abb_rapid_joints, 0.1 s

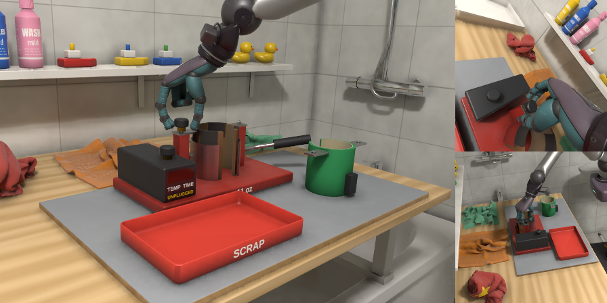R joints -12 49 35 74 -43 31 23, 607 376 153, -2 -1 -100, 80 60 -2, 37, tips 15 21 124, 24 72 126, 6 73 125, -10 40 65, -21 40 57. Torso joints 684. Camera -111 792 324, 78 -57 -26, -59 -81 4
MoveAbsJ [-11.9,49.2,35.4,73.9,-43.0,31.2,22.6], vmax, fine, tool0;
g_MoveTo 36.6;
Set_thumb [15.4,20.9,124.1];
Set_index [23.8,72.3,125.7];
Set_middle [6.0,72.5,125.2];
Set_ring [-9.9,40.2,65.3];
Set_little [-21.5,39.7,57.3];
Set_torso [684.3];

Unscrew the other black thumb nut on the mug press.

MoveAbsJ [-29.7,45.6,14.6,72.5,-48.5,39.2,63.6], vmax, fine, tool0;
g_MoveTo 36.4;
Set_thumb [15.6,20.3,124.2];
Set_index [23.8,71.5,125.7];
Set_middle [5.9,72.6,125.2];
Set_ring [-10.0,39.7,66.2];
Set_little [-21.8,39.8,58.8];
